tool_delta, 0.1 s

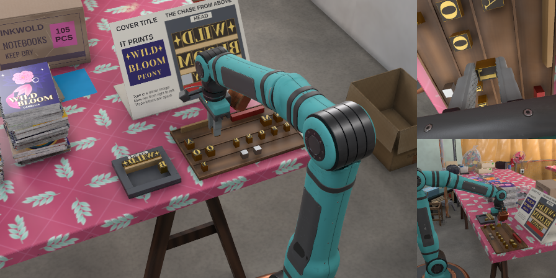R 9 1305 1515, 0 100 0, -41 0 91, 25. Camera 1378, 0 66 75, 100 1 0

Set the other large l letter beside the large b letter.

R573487500500501500495
